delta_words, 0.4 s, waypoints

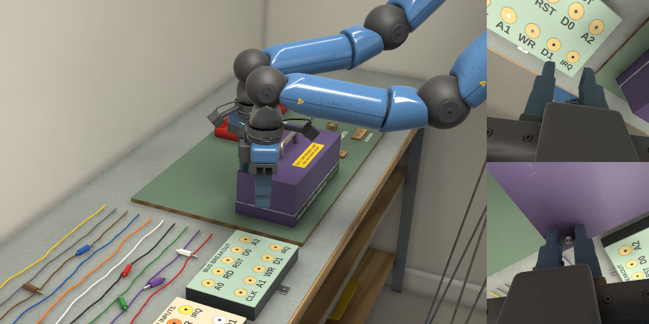R 32 743 1460, 1 100 0, 71 -1 -71, 17. L 53 715 1276, 0 100 0, 0 0 100, 29. Base. Camera 873, 1 45 89, 100 -2 0

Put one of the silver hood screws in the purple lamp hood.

R left 1 up 3 tipaway 0 open 2 L left 1 close 12 B500500500
